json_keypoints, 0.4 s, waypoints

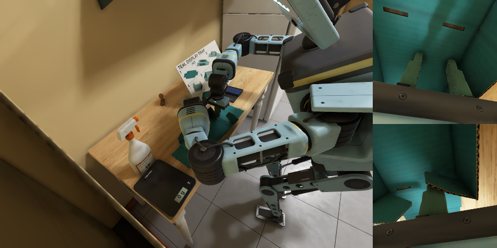R 446 -2 33, -1 0 -100, 95 -30 -1, 0. L 489 133 16, -6 -20 -98, 95 -31 0, 40. Base. Camera 247 677 658, 37 -62 -69, -90 -41 -12
{"right": {"points": [447.4, -2.0, 152.8, 436.3, 1.0, 32.9, 455.4, -5.0, 32.7]}, "left": {"points": [496.3, 157.1, 133.7, 517.5, 124.2, 16.4, 460.3, 142.8, 16.2]}, "base": [0.0, 0.0, 0.000]}

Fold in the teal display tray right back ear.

{"right": {"points": [467.2, 27.5, 142.1, 454.2, 36.1, 22.3, 479.9, 28.0, 22.0]}, "left": {"points": [496.3, 157.6, 118.8, 517.1, 124.3, 1.5, 459.9, 143.0, 1.5]}, "base": [0.1, 0.0, 0.000]}
